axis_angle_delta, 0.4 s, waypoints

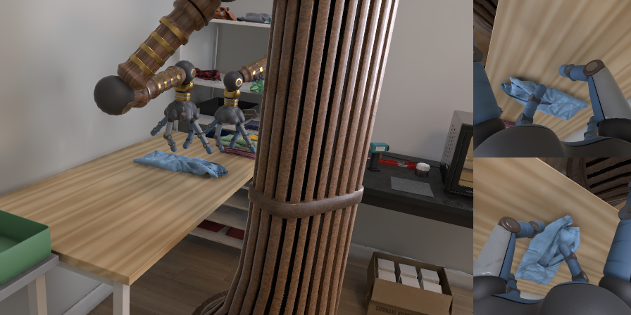R 458 -58 904, 0 0 -100, -28 96 0, 45, tips 0 -32 179, 146 0 157, 0 33 179, -146 0 157. L 382 207 949, 0 1 -100, -36 93 1, 42, tips 0 31 179, 146 0 157, 0 -30 179, -146 0 157. Base. Camera -981 888 1427, 78 -54 -32, -54 -83 9

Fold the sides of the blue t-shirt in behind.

right position: -0.8 0.5 -1.2; gripper: 3.2; thumb: 0.0 0.8 0.0; index: 0.0 0.0 0.0; middle: 0.0 -0.8 0.0; ring: 0.1 0.0 0.0
left position: 0.0 0.0 0.0; rotation: -0.27 0.02 -0.96 0.2; gripper: 4.2; thumb: 0.0 -0.1 0.1; index: 0.0 0.0 0.1; middle: 0.0 0.1 0.0; ring: 0.0 0.0 0.0
base: 0.0 0.0 0.0
